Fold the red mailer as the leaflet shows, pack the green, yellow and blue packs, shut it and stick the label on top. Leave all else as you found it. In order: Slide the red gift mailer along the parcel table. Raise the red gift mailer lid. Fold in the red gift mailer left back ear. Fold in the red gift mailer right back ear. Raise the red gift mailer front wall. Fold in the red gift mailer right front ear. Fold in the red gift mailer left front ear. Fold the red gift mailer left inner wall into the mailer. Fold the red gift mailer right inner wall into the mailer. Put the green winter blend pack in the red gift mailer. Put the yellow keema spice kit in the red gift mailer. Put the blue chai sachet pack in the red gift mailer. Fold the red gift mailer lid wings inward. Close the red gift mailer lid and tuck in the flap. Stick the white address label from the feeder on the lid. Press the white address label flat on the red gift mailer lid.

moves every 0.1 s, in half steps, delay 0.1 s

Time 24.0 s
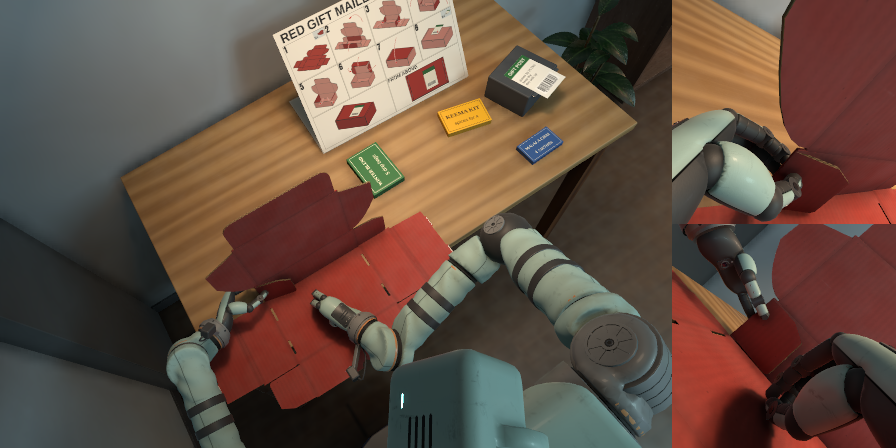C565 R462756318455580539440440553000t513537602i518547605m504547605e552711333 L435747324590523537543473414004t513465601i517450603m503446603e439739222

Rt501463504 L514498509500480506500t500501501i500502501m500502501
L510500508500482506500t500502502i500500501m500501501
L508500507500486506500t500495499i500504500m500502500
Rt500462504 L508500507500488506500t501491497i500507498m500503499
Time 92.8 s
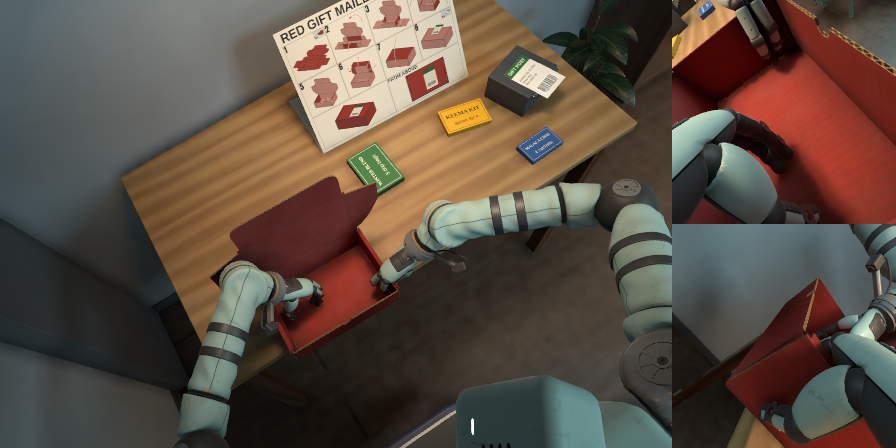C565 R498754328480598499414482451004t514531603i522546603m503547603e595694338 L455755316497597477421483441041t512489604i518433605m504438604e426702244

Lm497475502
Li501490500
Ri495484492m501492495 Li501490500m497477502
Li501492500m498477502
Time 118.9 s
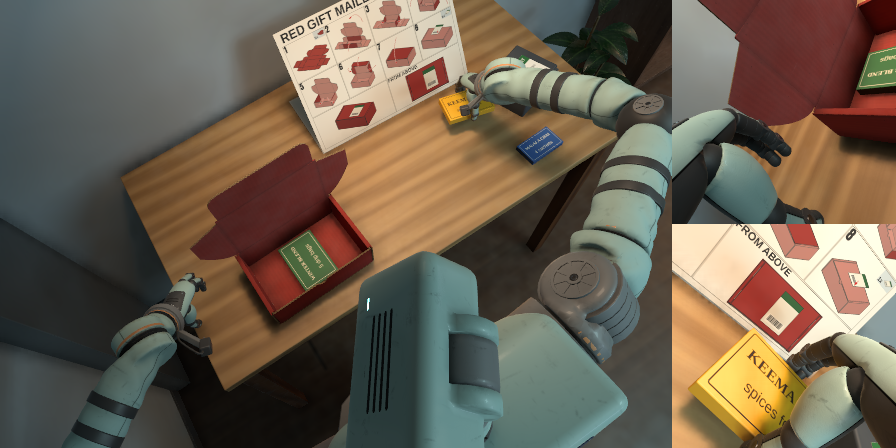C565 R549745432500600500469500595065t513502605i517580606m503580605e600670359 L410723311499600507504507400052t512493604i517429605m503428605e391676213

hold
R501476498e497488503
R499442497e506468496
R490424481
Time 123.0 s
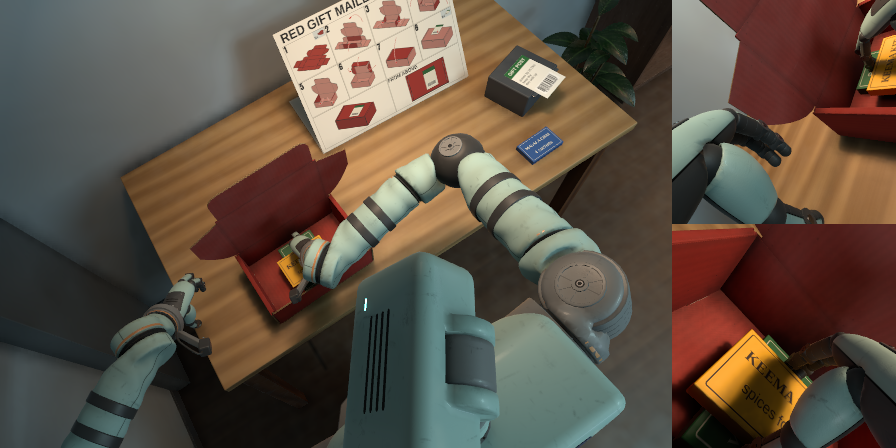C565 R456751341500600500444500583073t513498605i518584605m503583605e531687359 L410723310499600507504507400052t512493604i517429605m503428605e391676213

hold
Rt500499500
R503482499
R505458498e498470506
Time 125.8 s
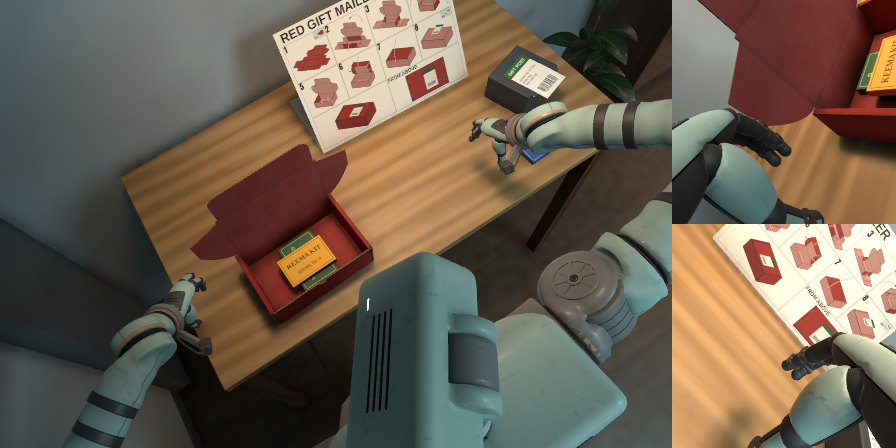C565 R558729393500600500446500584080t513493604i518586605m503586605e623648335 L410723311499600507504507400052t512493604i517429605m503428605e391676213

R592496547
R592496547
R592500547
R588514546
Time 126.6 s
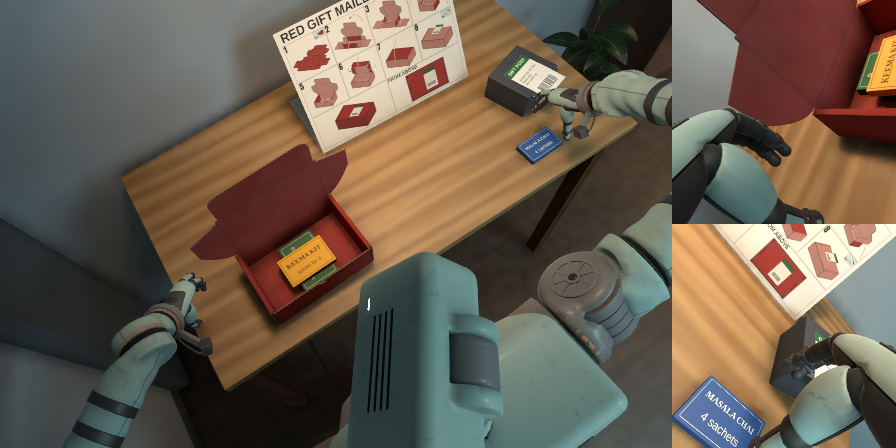C565 R590739410500600499446500584080t513493604i518586605m503586605e623651337 L410723311499600507504507400052t512493604i517429605m503428605e391676213

hold
R499496496
hold
R499512497500496500500t500501500m500499500
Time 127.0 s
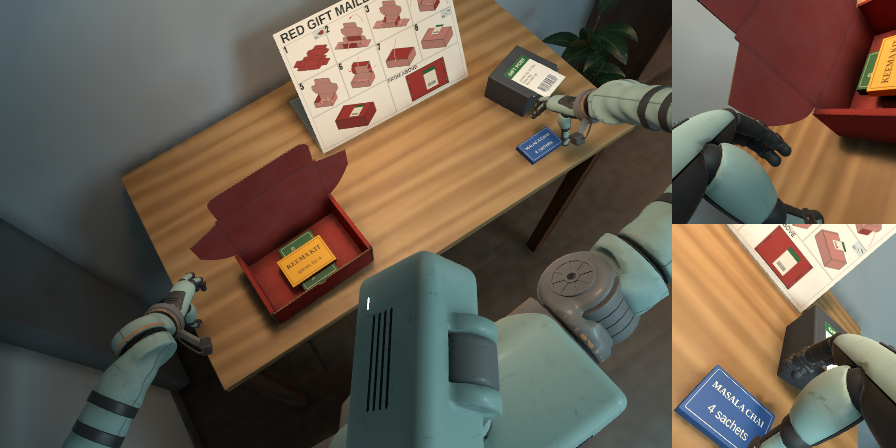C565 R590741410500600500447500585080t513493604i518586605m503586605e623652337 L410722311499600507504507400052t512493604i517429605m503428605e391676213

R495536496500492500500t500505501i500499500m500498500
R495550496500492500500t500502500i500499500m500497500
R499552497t500502500i500497500m500497500
R501544498502498501500t500503499i500496499m500496500
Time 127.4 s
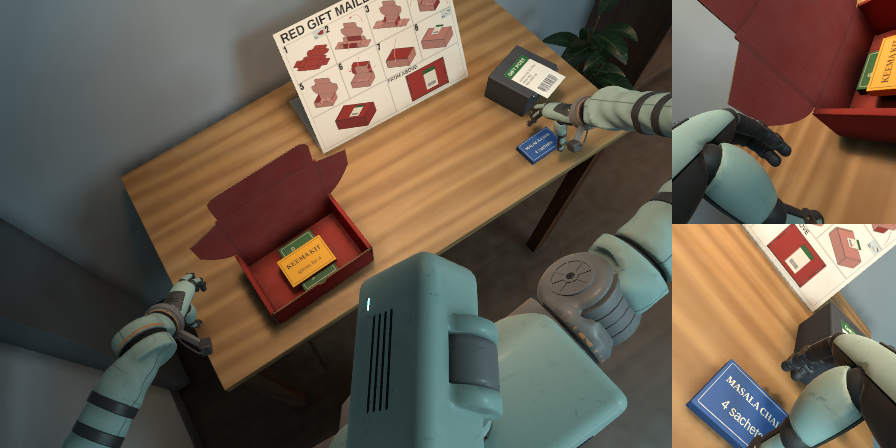C565 R589750409500600499443501582075t513496605i518584606m503583605e621657341 L410723311499600507504507400052t512493604i517429605m503428605e391676213

R501536498t500501500i500497500m500499500
R501522496t500504500i500498500m500497500
R499508496500500500500t500501500m500498500
Rm500499500
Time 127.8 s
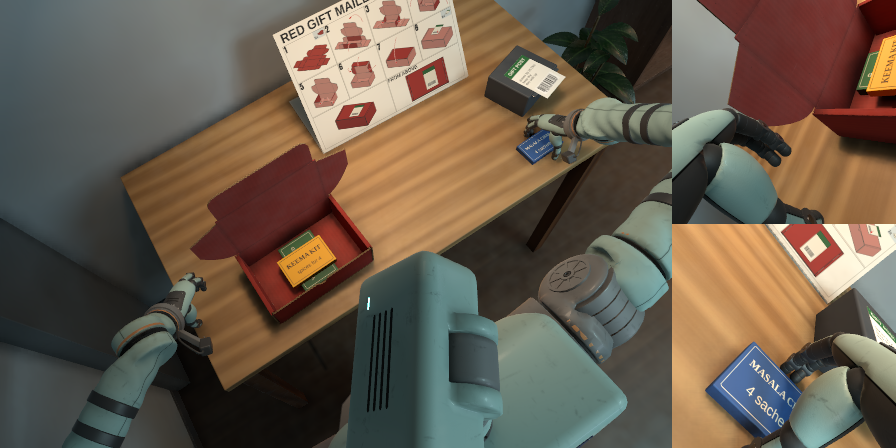C565 R589757409500600500443500582068t513499605i517580605m503581605e621661342 L410722311499600507504507400052t512493604i517429605m503428605e391676213

R501498498
Rt500501500m500499500
Rt500505500i500497500m500497500
Rt500510501i500494501m500496501
Rt500512500i500493500m500495500
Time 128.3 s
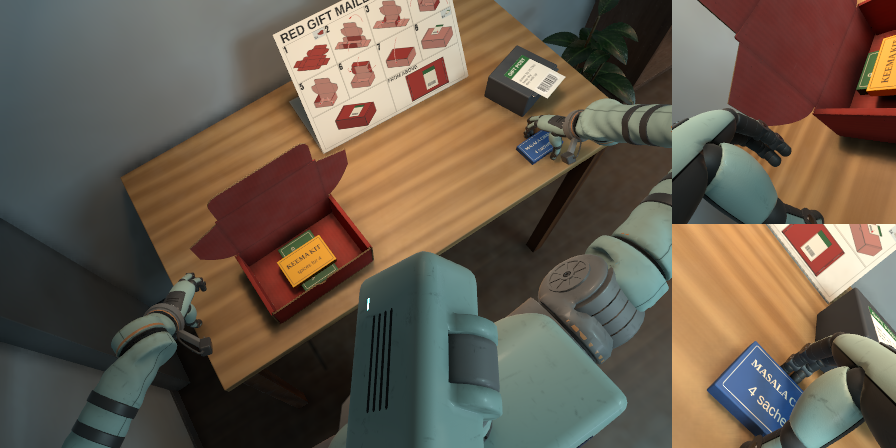C565 R589757409500600500443500582059t513506605i517576606m503578605e621661343 L410723311499600507504507400052t512493604i517429605m503428605e391676213

Rt500508500i500495500m500495500
Rt500508500i500494500m500495500
Rt500502500i500498500m500498500
Ri500497500m500497500
Rt500503500i500497500
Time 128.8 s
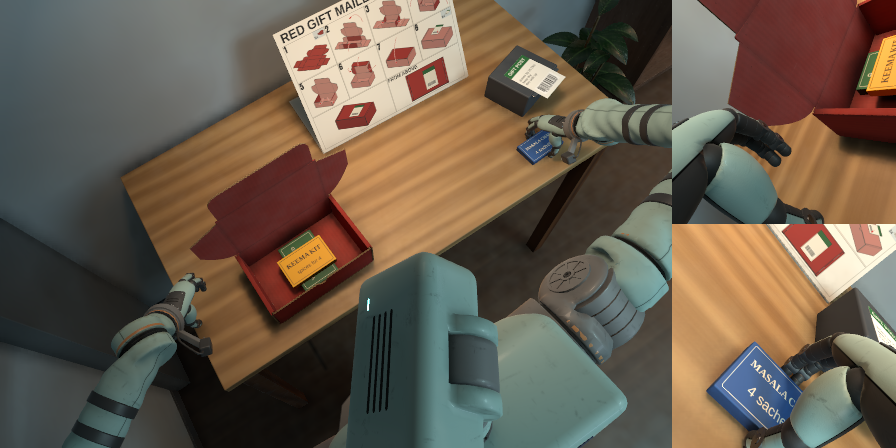C565 R589757409500600500443500582052t513508605i517573606m503573605e621661343 L410723311499600507504507400052t512493604i517429605m503428605e391676213

Rt500507499i500494500m500497500
Rt500508499
Rt500509499i500494500m500497500
Rt500510499i500492500m500495500
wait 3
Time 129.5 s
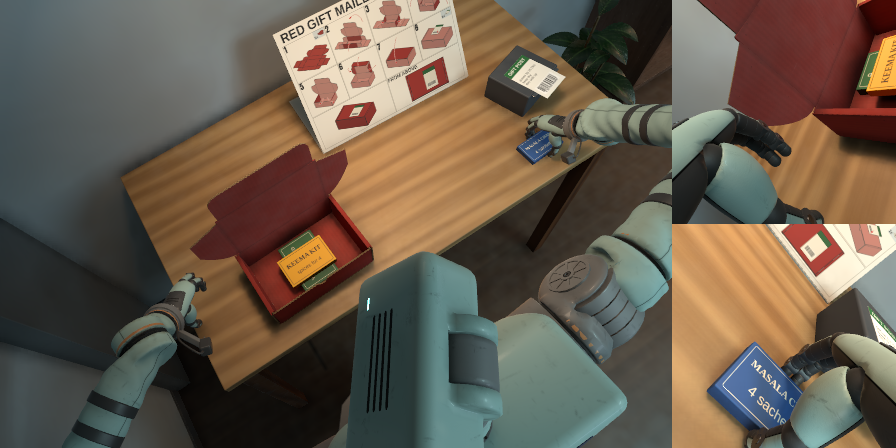C565 R589757409500600500443500582050t513510605i518572606m503573605e621661342 L410723311499600507504507400052t512493604i517429605m503428605e391676213

hold
R501492498
R501484498
R501470498
R503458497
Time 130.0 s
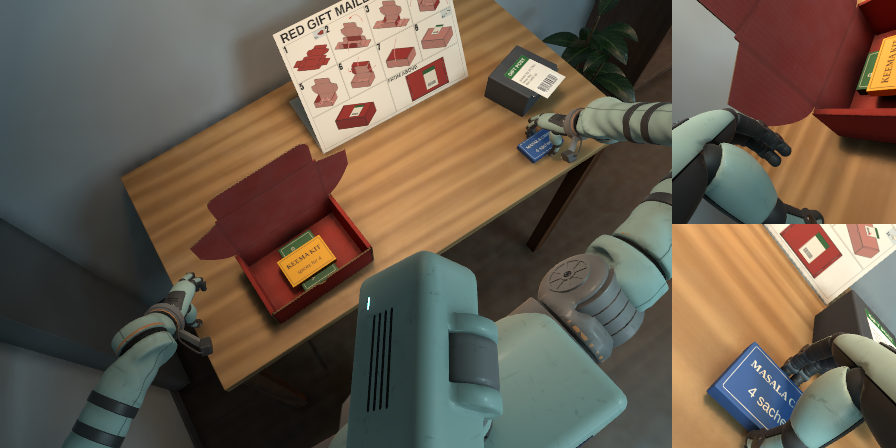C565 R589754409500600500443500582050t513509605i518572606m503572605e621659342 L410723311499600507504507400052t512493604i517429605m503428605e391676213

R501450498
R501450498
R501468498
R501486498
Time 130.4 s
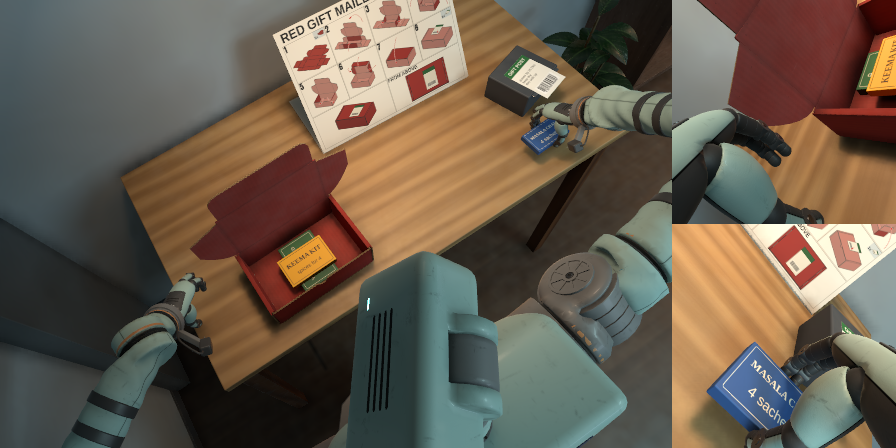C565 R589745409500600500443500582050t513509605i518572606m503572605e622654339 L410723311499600507504507400052t512493604i517429605m503428605e391676213

hold
hold
R499460497t501511499 L502496501502506501500i500499500m500499500
R493426495 L504494501502512501500t501501500i500498500
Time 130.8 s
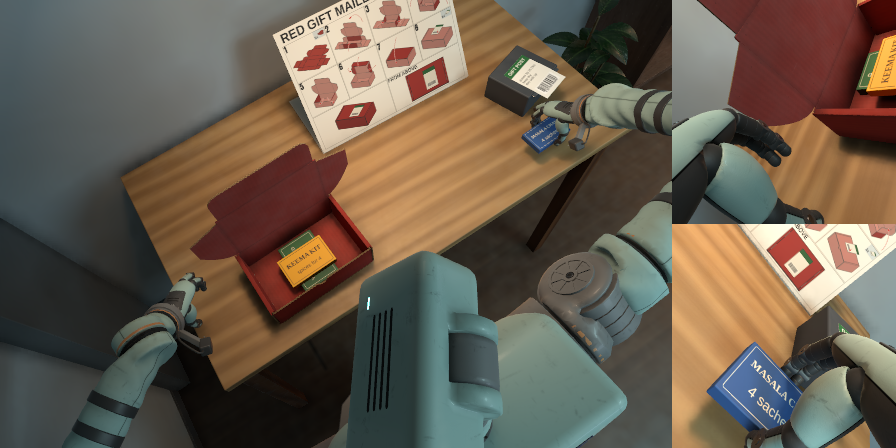C565 R589742409500600500443500582050t513509605i518572606m503572605e623652337 L410722311499600508502508400052t512493604i517428605m503428605e391676213

R469422481 L502494501502514501500
R442436465 L502494501502514501500t500501500m500499500
R422460458 L504494501501514503500
R409486451 L503494503501514503500t500501500i500499500m500498500
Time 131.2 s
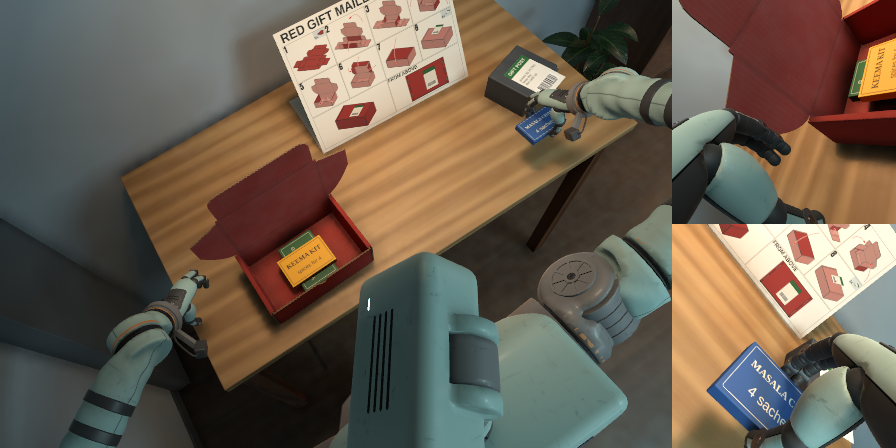C565 R578729403501600500443500582050t513509605i518572606m503572605e625646332 L411722312499600509491509401055t513494604i517427605m503427605e391676214

R402498447 L502496505502514501500
R402500447 L503496503502514501500t500502500i500499500
R404498447 L504494501502514501500
R404496447 L506494502502514501500i500499500m500499500
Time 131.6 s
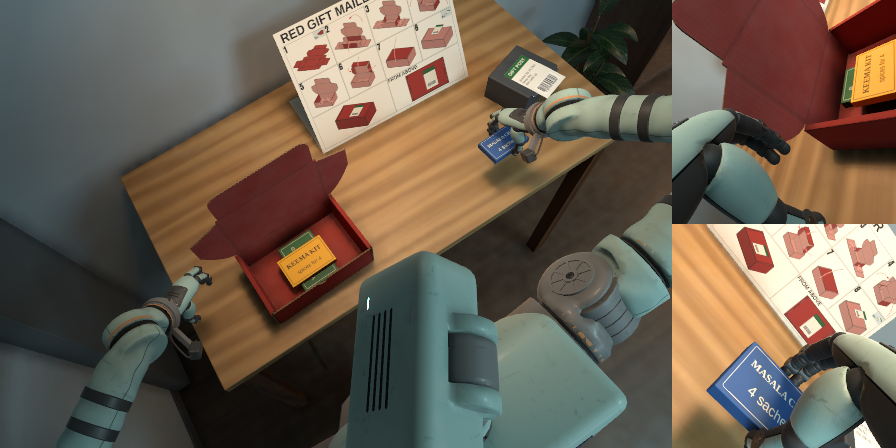C565 R557729392501600500443500582050t513509605i518572606m503572605e623649336 L411721313499599510480510402057t513496604i517426605m503426605e390677214

R404498447 L506494502501514503500i500499500
R407500446 L503494503501514503500t500501500i500498500m500499500
R407498446 L503494503502514501500i500499500
R404498447499502502500 L504494501502514501500t500502500i500499500m500499500
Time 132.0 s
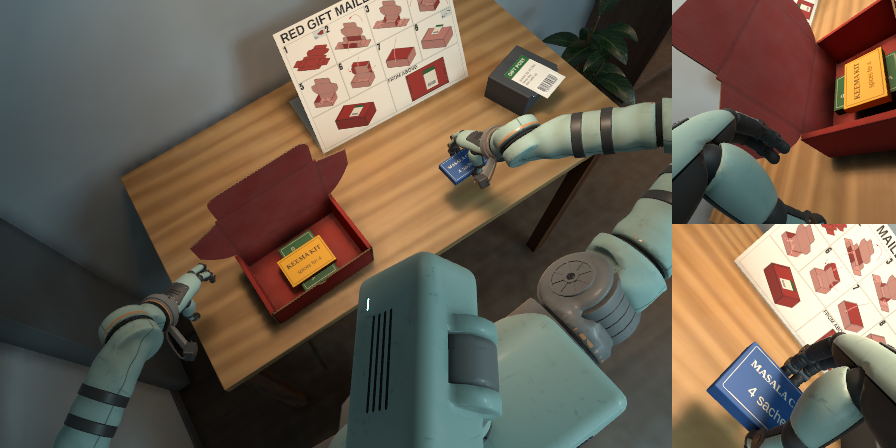C565 R535729381501600500443500582050t513509605i518572606m503572605e616657346 L412720314499599511469510405059t513496604i518424605m503425605e390678216

R404498447 L504494501502514501500
R404498447 L503494503501514503500i500499500m500498500
R406498448 L503494503501514503500
R407498446 L506494502502514501500t500501500i500499500
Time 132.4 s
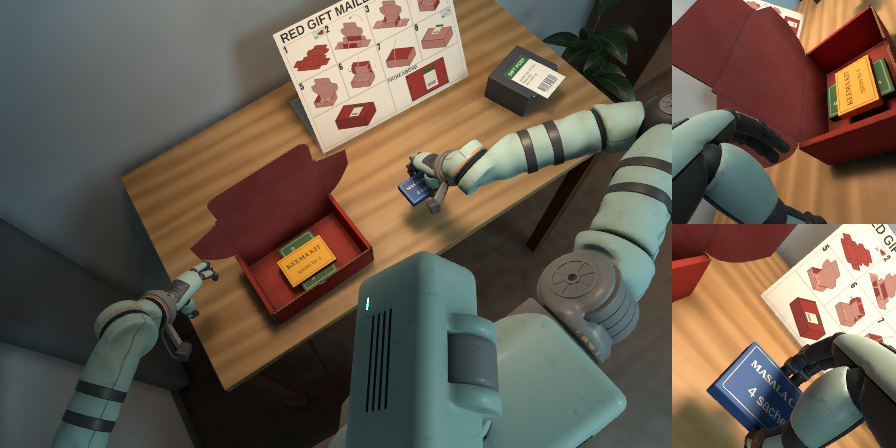C565 R511729368500600500444500583050t513509605i518572606m503572605e600669359 L413720315499599512458511410062t513498604i518424605m503423605e390679217

R407498446 L504494501502514501500i500499500
R407498446 L503494503502514501500t500501500i500498500m501499500
R406498448 L505494504502514501500i500499500
R406498448 L506494502501514503500t500501500i500499500m500499500
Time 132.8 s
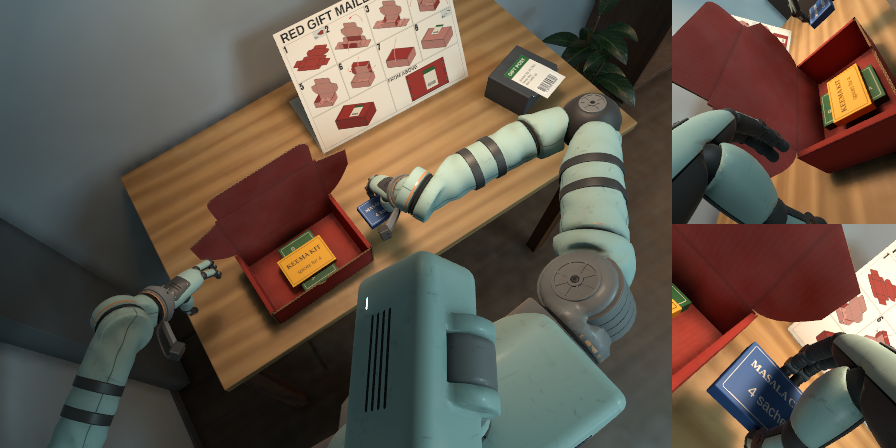C565 R493730359500600500444500583050t513509605i518572606m503572605e575678367 L414719316500599514450512414064t512499604i518422605m504422605e390680219

R407498446 L504494501501514503500
R409498447 L505494504502514501500t500502500i500499500m500499500
R408498448 L505494504502516501500
R410502449 L506494502501514503500i500499500m500498500
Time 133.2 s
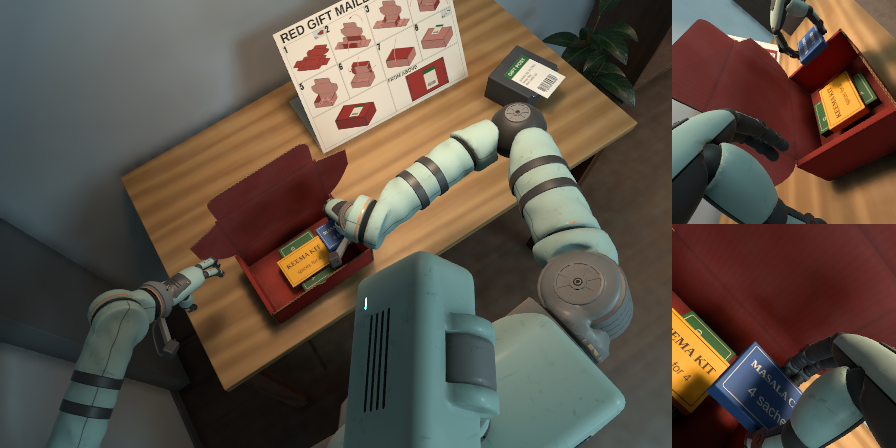C565 R471730347501600500444500583050t513509605i518572606m503572605e549681366 L414719317500599515440512421066t512500604i518421605m504421605e390682221

R423524460 L506494502501514503500i500499500
R439546474 L505494504502514501500t500501500i500498500
R462562489 L507494505502514501500i500499500
R482566498 L507494505501514503500t500501500i500499500m500499500
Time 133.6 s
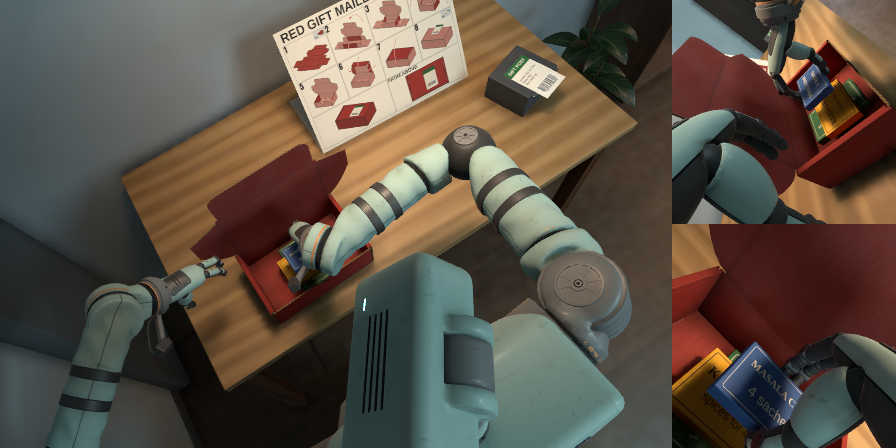C565 R457739341501600500444501583050t513509605i518572606m503572605e534688360 L415718318501599516432512428069t512501604i518420605m503420605e390683224

R496550501 L507494505501514503500
R502528501 L507494505499514502500t500501500i500499500
R504512499t501509499m500495499 L505494504499514502500
Rt501507500i499495500m500497500 L506494502502514501500t500501500i500499500m500499500
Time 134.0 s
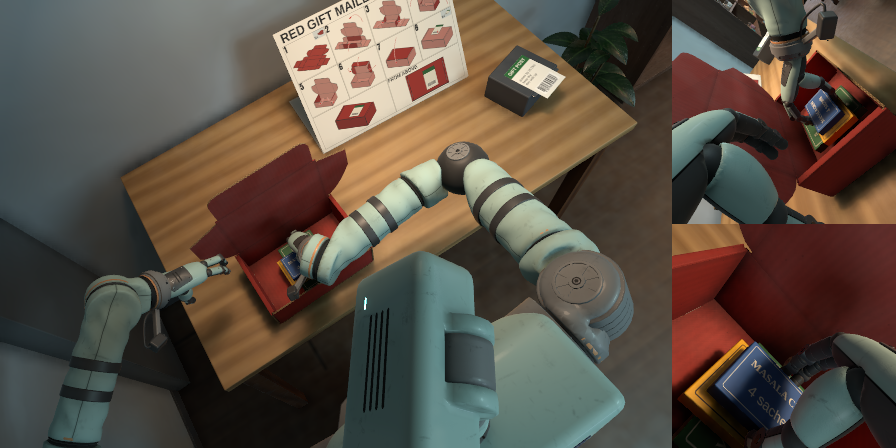C565 R456747341500600500443500582050t513509605i518572606m503572605e534693358 L415717319501599516424511436071t512502604i518419605m503419605e390684227

Rt500502500i500498500m500499500 L506494502502514501500
R502492501t499500500i500501500m500501500 L505494504501514503500t500501500i500499500m500498500
R504472499t500499500i500502500m500502500 L507494505501514503500
R508448496i500501500m500501500 L507492505501514503500t500501500i500499500
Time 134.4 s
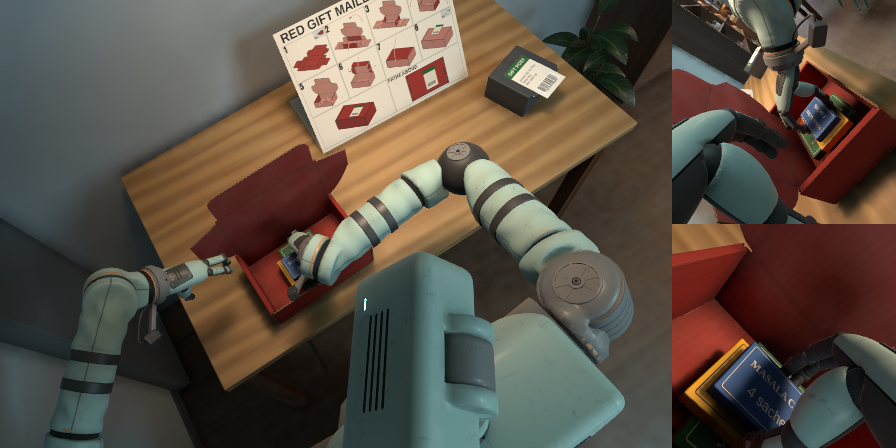C565 R456744341500600500443500582054t513507605i517574606m503574605e534692359 L416717320502599517417511446073t512504604i518418605m503417605e390685230

R513428492502492501500i500501500m500501500 L505492504501514503500
R522420491502480501500t500497500i500503500m500503500 L506494502502514501500t500501500i500499500m500499500
R528432499504464501500t500491500i500507500m500507500 L505494504502514501500
R533452509506452502500t500495500i500503500m500502500 L507494505501514503500t501501500i500499500m500499500
